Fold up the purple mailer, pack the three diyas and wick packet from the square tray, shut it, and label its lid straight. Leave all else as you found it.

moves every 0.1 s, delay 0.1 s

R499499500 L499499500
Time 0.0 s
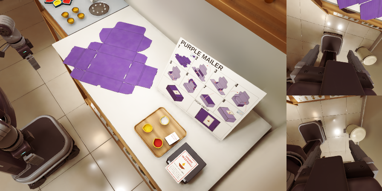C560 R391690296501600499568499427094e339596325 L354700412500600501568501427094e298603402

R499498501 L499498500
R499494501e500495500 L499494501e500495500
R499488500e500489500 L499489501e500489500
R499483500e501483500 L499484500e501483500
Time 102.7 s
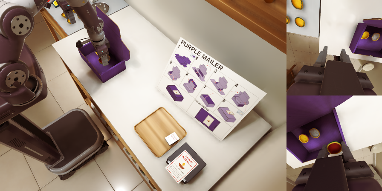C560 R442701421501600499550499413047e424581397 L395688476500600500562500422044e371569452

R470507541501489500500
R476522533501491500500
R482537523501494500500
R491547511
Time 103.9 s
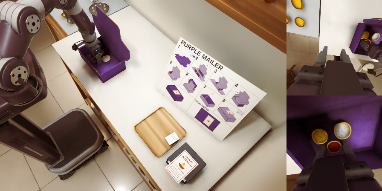C560 R429719438500600500562500422057e417597408 L395688477500600500562500422044e371569452

R510450486
R520465474499501500500
R530482463
R535493457499502499500
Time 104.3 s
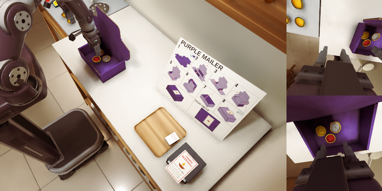C560 R435702431501600500562500421057e421583399 L395688476500600500562500422044e371569452

R536497456
R536499455499501499500
R535499456499502499500
R535499456
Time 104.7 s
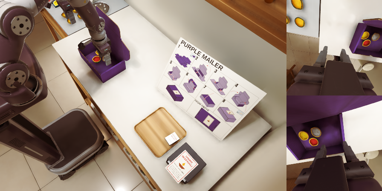C560 R451701413501600500560499420057e432580389 L395688476500600500562500422044e371569452

R536499456500501499500
R536500456500501499500
R535500456499502499500
R536500455499502498500
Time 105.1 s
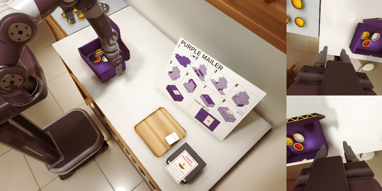C560 R466701396502600501559499419057e443580377 L395688476500600500562500422044e371569452

R536499456
R536499456499501498500
R535499456499502499500
R536499456499502499500
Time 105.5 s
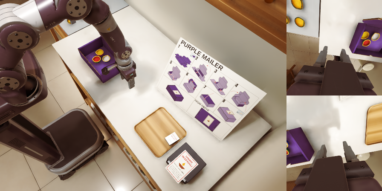C560 R482701378504600500557498418057e452581364 L395688476500600500562500422044e371569452

R536500456499502498500
R536500457
R536499457499501498500
R535500456499502499500
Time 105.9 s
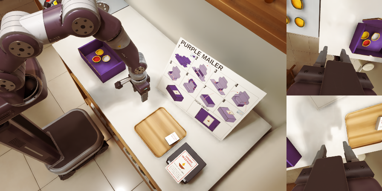C560 R497701360505600500556497417057e458585352 L395688476500600500562500422044e371569452

R535502456
R535506456499501498500
R534509456499501498500
R533512457500502498500
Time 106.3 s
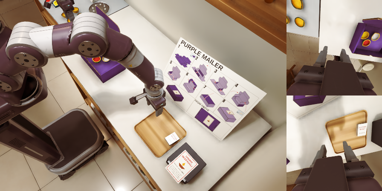C560 R513703342506600499554496416057e464594340 L395688476500600500562500422044e371569452

R533514457
R533515457499502498500
R531514459
R519508474
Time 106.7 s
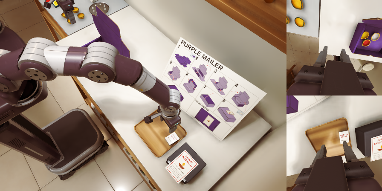C560 R527709324507600499552496415057e469611330 L396688476500600500562500422044e371569452

R507502490
R500499498
hold
hold
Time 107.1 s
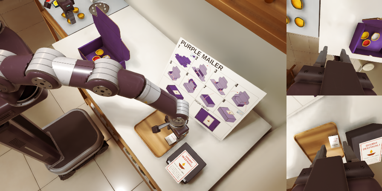C560 R530710320508600499552495415057e469613329 L395688476500600500562500422044e371569452

hold
hold
R499499500
hold
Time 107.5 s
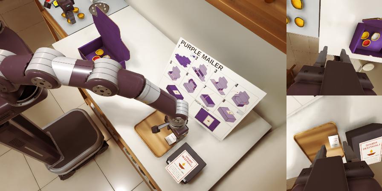C560 R531710320508600498552495414057e469614329 L396688476500600500562500421044e371569452

hold
R498511498
R496524497
R496530497
R498527498
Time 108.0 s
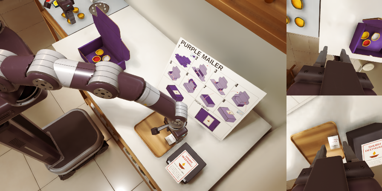C560 R530717319508600499552495414057e469621328 L395688476500600500562500422044e371569452

R498519499
R498510500
R499503501
R499500501500500500500
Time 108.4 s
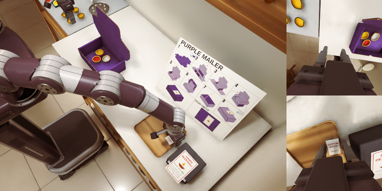C560 R530725318508600498552495414057e469627328 L396688476500600500562500422044e371569452

hold
R499499500500500500480
hold
hold
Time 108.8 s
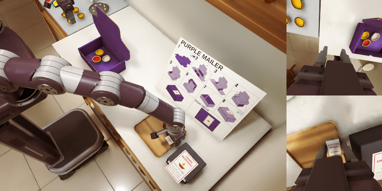C560 R530725319508600499552495414040e469628328 L396688476500600500562500422044e371569452

hold
R498497500500500500496
R498492500
R499484500
R499470500
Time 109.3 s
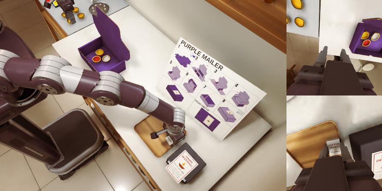C560 R530723319508600498552495414039e469624328 L396688476500600500562500422044e371569452

R498462500
R498471501
hold
hold
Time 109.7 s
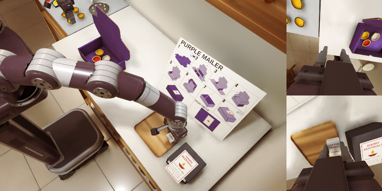C560 R530712319508600498552495414039e469614328 L395688476500600500562500422044e371569452

hold
R486491517500498500500 L501498500500503499500
R472483534500496499500 L503497500500507499500
R466479542500495500500 L504497501500508499500
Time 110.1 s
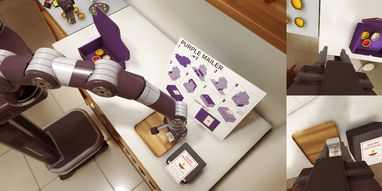C560 R527710323508600499553494415039e468606332 L396688476500600500560500420044e371569452

R465480543500495501500 L504497501500508499500
R466483542500494501500 L505497500500508499500
R466486542501494501500 L505497499500508499500
R466490544501495501500 L505497499499508499500
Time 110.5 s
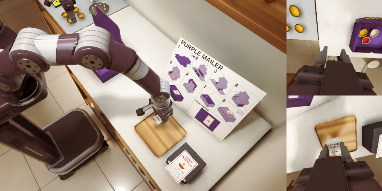C560 R513703341509600499560494420039e462591342 L399687476501600500549499413044e372569451

R466493545501495501500 L505497500499508499500
R467496546500494501500 L505497501500508499500
R467498546500494501500 L505496501500508499500
R467499546501495500500 L505496500500508499500
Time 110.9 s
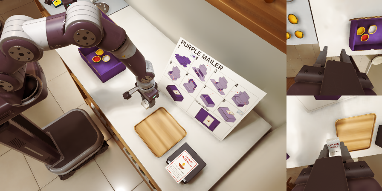C560 R499701360508600499566494425039e456584355 L401686476502600499539498408044e372569451

R467499545501495500500 L504497499500508499500
R467499546501494501500 L504497499500509499500
R467499546501494501500 L505497500500509499500
R467499546501495500500 L505497500500508499500
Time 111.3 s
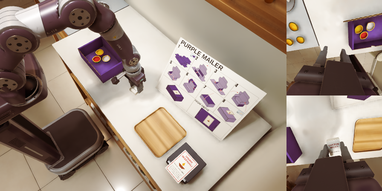C560 R486701379508600500571495430039e450582367 L404685476503600499527498404044e373569451

R467499546501495500500 L505497500500508499500
R467499546500494501500 L505497499500508499500
R467500545500494501500 L505497499500508499500
R467500546501495500500 L505497500500508499500
